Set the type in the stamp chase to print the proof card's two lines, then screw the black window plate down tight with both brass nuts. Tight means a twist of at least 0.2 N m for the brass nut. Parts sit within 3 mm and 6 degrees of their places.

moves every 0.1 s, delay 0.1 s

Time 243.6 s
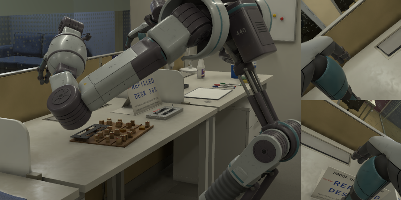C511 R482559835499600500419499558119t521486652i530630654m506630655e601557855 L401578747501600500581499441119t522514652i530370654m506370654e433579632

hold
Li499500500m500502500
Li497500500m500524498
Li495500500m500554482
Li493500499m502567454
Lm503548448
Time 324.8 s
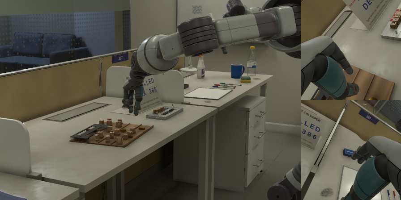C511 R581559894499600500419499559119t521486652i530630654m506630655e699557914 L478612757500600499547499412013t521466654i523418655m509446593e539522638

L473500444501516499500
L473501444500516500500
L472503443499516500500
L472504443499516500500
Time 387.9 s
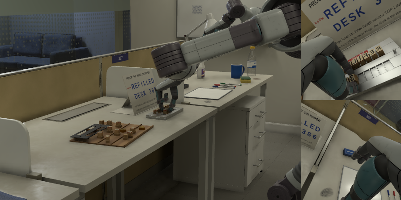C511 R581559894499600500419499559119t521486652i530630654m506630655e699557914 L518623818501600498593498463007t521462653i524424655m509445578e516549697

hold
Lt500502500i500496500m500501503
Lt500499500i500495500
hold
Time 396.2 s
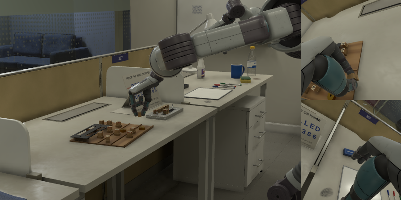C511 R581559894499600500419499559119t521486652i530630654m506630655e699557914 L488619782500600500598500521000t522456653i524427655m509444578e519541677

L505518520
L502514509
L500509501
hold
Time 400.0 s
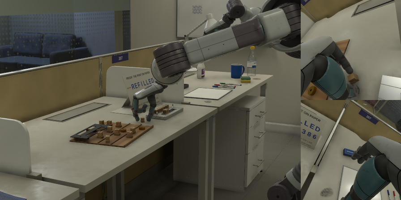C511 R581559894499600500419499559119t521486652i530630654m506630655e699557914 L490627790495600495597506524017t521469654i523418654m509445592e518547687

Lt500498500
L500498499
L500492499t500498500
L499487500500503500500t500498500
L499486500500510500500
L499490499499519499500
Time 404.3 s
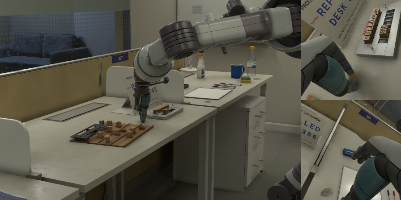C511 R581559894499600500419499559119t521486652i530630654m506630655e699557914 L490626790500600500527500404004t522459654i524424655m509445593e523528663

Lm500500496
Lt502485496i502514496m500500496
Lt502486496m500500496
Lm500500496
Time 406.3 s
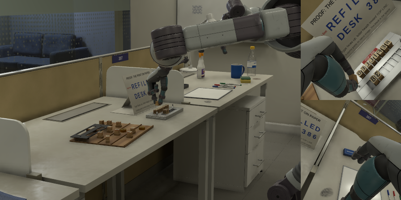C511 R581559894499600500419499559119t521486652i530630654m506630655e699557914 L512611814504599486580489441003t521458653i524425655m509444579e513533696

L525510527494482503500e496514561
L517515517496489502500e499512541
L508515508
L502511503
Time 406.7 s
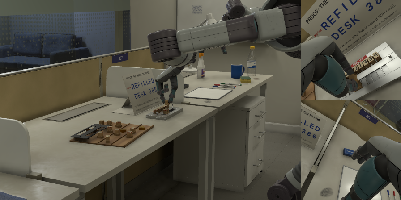C511 R581559894499600500419499559119t521486652i530630654m506630655e699557914 L520615823504598481592488462003t521458653i524425655m509444579e512538713

L500506500
hold
hold
hold
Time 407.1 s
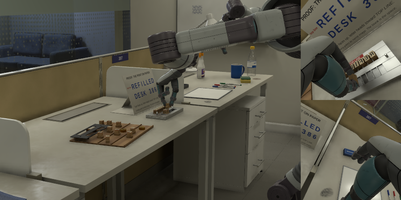C511 R581559894499600500419499559119t521486652i530630654m506630655e699557914 L521617823504598481592489462003t521458653i524425655m509444579e512539714

L501501500500499501500
L501502500501497502500
L501504499
L500505499
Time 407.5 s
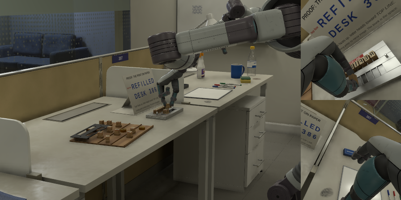C511 R581559894499600500419499559119t521486652i530630654m506630655e699557914 L521617823503598482593490464003t521458653i524425655m509444579e512540714

L500506499
L500506499
L500506499t503486496
L500506499
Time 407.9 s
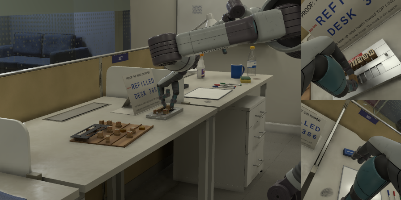C511 R581559894499600500419499559119t521486652i530630654m506630655e699557914 L521620823503598481593490464003t521458653i524425655m509444579e512541714

L500506500
L500506500
L500504501502500500500
L500502501504500501500
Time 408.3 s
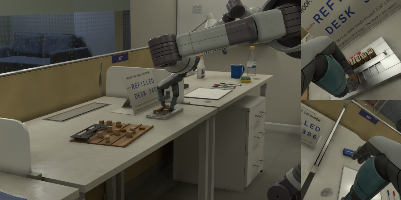C511 R581559894499600500419499559119t521486652i530630654m506630655e699557914 L521622823503598482593491464003t522458653i524425655m509444579e513543714

L500501499507500501500e501500488
L500502497510500502500
L500502496511500501500
L500503496509500499500
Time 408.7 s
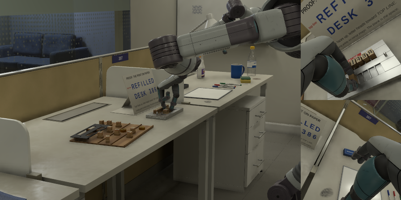C511 R581559894499600500419499559119t521486652i530630654m506630655e700557914 L521623823501600494593497464003t522458653i524425655m509444579e513543707

L500502497506500498500
hold
hold
hold
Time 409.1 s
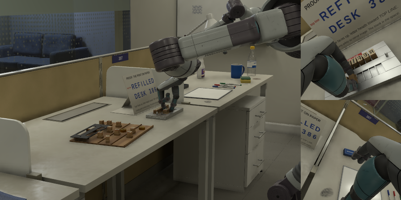C511 R581559894499600500419499559119t521486652i530630654m506630655e700557914 L521623822503600499593497464003t522458653i524425655m509444579e514544703

hold
Lt502491497i502509497
Lt500498499i500502499
Lt500501500i500499500
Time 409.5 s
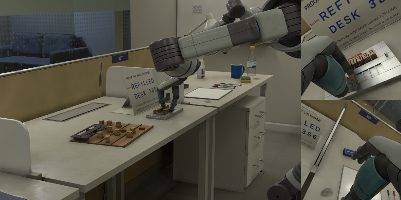C511 R581559894499600500419499559119t521486652i530630654m506630655e700557914 L521623822503600499593497464004t522458653i524425655m509444579e514544703

hold
Lt500501500
Li500499500
Lt500504500i499497500
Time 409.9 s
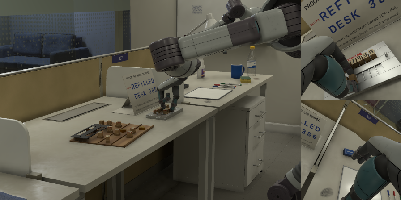C511 R581559894499600500419499559119t521486652i530630654m506630655e700557914 L521623822503600499593497464006t522460653i524423655m509444579e514544703

Lt500504500i499495500
Li499497500
hold
Lt501500500i500498500
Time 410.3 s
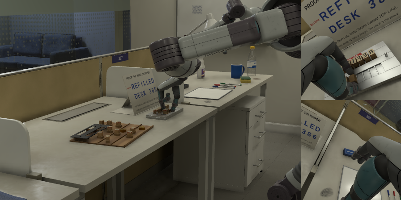C511 R581559894499600500419499559119t521486652i530630654m506630655e700557914 L521623822503600499593497464011t521464653i523420655m509444579e514544703

hold
hold
L499500501
Li500497500
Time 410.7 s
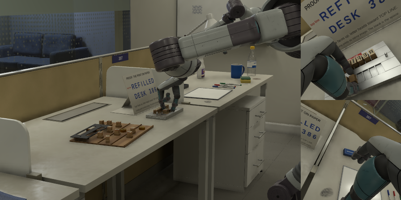C511 R581559894499600500419499559119t521486652i530630654m506630655e700557914 L521623822503600499593497464011t522464653i523421655m509444579e514544703

Li499497500
L500501500
hold
Li499497501
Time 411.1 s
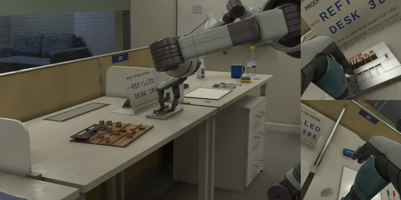C511 R581559894499600500419499559119t521486652i530630654m506630655e700557914 L521623822503600499593497464011t522464653i523420654m509444579e514544703

L499496500
L499490500
L498481498m500500502
L497474495t499500500i500502500m500501506e497485493
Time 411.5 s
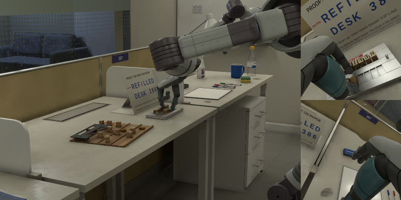C511 R580559894499600500419499559119t521486652i530630654m506630655e700557914 L521619822503600499593497464013t522464653i523417655m509444579e514543702

L490475483500502500500m500500507e499481477
L483482468500505500500m500502508e503481458
L474490452500510500500m499501506e510481437
L469496441500515500500m500502505e518480423
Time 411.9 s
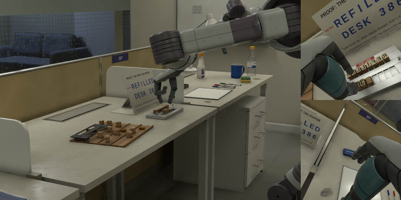C511 R581559894499600500419499559119t521486652i530630654m506630655e700557914 L514612811502600499590498457011t521464653i523419655m509446588e515535687

L464498437500518500500m500500503e525478418
L465499436501519500500m500500503e531479422
L465501436501519499500m500499502e534480429
L465501436501519499500
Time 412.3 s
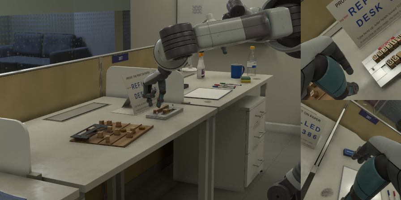C511 R581559894499600500419499559119t521486652i530630654m506630655e700557914 L501611785502600499576498436011t521464653i523419655m509446592e526527656

L464500437501519500500
L465501438501519500500
L467501440501518500500
L469501444500516500500
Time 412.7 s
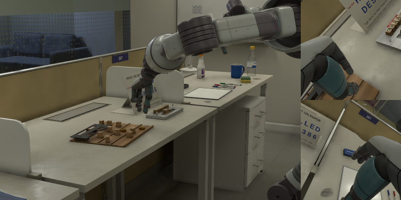C511 R581559894499600500419499559119t521486652i530630654m506630655e700557914 L487611761501600499557499418011t521464653i523419655m509446593e540522637

L470501446500515500500
L470501448500516500500
L470501447500516500500
L470501446500516500500
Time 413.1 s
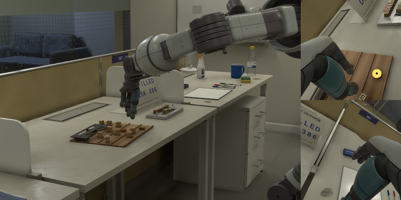C511 R581559894499600500419499559119t521486652i530630654m506630655e699557914 L475611739500600500537500407011t521464653i523419655m509446593e547519630

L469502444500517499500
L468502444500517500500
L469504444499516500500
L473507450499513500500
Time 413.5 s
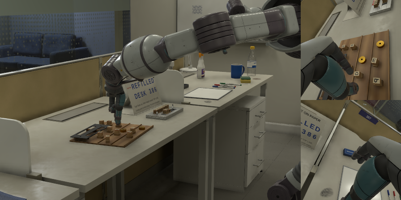C511 R581559894499600500419499559119t521486652i530630654m506630655e699557914 L463612717500600500515500401011t521464653i523419655m509446593e548519628

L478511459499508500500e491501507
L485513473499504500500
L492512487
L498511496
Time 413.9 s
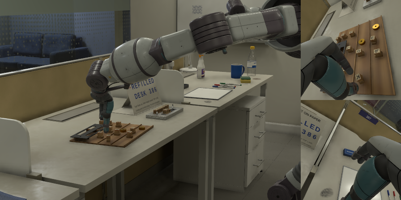C511 R581559894499600500419499559119t521486652i530630654m506630655e700557914 L456617704500600500507500400011t521464653i523419655m509446593e546520631

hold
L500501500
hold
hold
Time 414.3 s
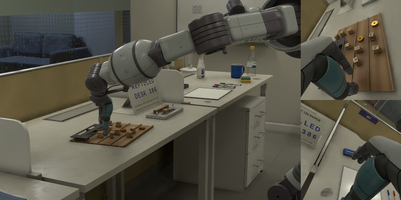C511 R581559894499600500419499559119t521486652i530630654m506630655e700557914 L456618704500600500508500400011t521464653i523419655m509446593e545520631

L501498505t500501500i500499500
L502496511t500502500
L504493522
L506492529
